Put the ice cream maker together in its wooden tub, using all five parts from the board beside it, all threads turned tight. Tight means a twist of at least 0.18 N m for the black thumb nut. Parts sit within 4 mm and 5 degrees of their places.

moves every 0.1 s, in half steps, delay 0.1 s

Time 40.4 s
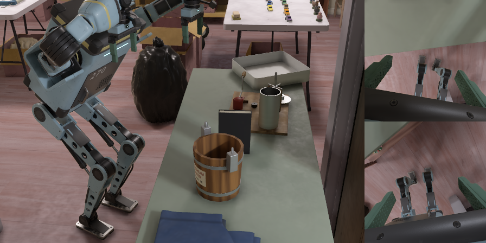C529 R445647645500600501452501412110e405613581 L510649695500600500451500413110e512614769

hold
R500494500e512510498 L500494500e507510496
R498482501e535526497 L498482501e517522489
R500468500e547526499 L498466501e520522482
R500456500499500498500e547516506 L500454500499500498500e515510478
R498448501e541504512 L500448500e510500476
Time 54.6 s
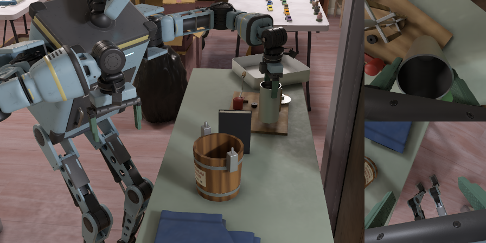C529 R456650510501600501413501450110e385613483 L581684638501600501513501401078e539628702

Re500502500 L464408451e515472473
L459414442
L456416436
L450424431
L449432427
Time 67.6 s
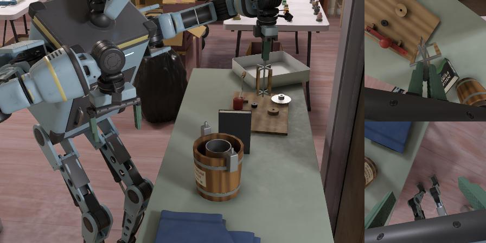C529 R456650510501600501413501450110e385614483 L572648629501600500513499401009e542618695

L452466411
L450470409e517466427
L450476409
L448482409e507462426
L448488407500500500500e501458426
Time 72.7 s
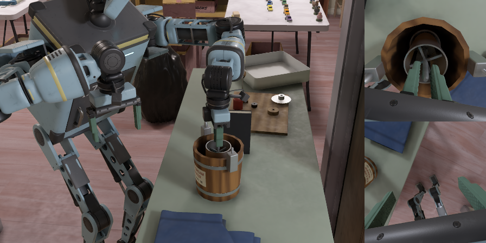C529 R456650510501600501413501450110e385614483 L527683544501600499512499401026e540620619

hold
L500498500
L500486500
L500468500
L502440504
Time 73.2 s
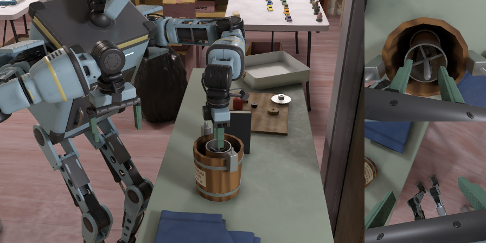C529 R456650510501600501413501450110e385614483 L526681544501600499512499401044e540620619

L505424511
L517438532500498500500
L529464555500498500513
L543490578
L550506591e532500593
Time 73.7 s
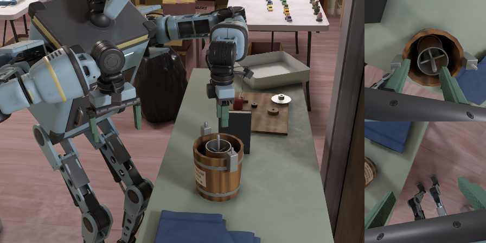C529 R456650510501600501413501450110e385614483 L531666552501600499514499401057e543613626

L553516595502498500500
L553516595
L552514593500498500500
L551514595
L553514597e501510597
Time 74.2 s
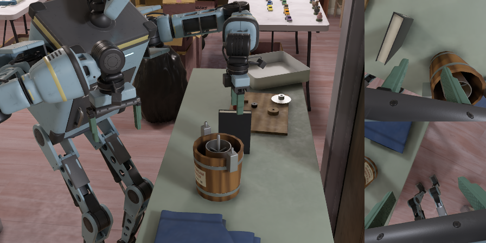C529 R456650510501600501413501450110e385614483 L545670578501600499515499401057e549615652

L551516595502498500500
L551516595
L551516595
L553516595500498500500
L553516595e476516582
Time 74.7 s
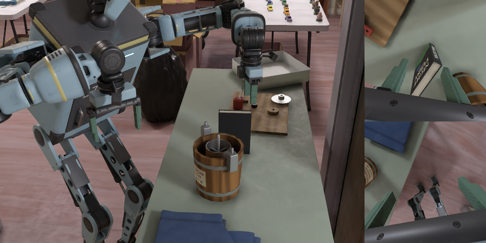C529 R456650510501600501413501450110e385614483 L559675604501600499516499401057e548620678

L551518595502498500500e473512574
L552522593502498500500e472514568
L551526595e470516564
L552524593500498500500
L552526593
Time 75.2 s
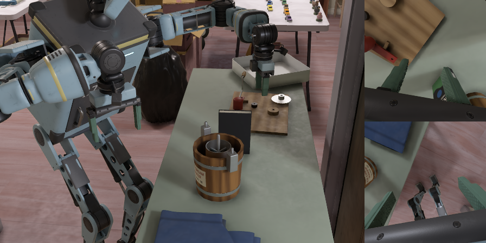C529 R456650510501600501413501450110e385614483 L573680630501600500518500402057e540624698

L552528593500498500500
L552526591
L552526591500498500500
L550528593
L550526593500498498500
